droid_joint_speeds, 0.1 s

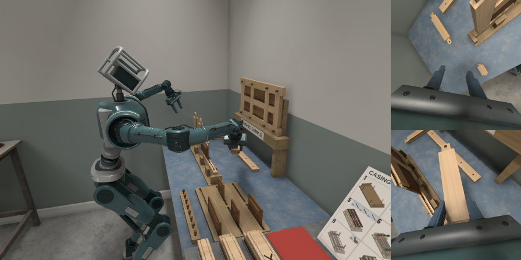R joints 98 53 -101 80 120 -56 -43, 590 -239 206, 30 54 -79, 87 -49 0, 45. L joints 77 85 -53 122 83 -95 -21, 407 397 289, 40 10 -91, -74 -55 -39, 50. Torso joints 330. Base. Camera 123 -1232 692, 23 92 -33, 97 -25 -3

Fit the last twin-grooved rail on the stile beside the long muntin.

[0.00, 0.00, 0.00, -0.01, 0.01, 0.00, -0.01, 0.68, 0.00, -0.01, 0.00, 0.00, 0.00, -0.01, 0.01, 0.54, 0.000, -0.012, -0.021, -0.10]
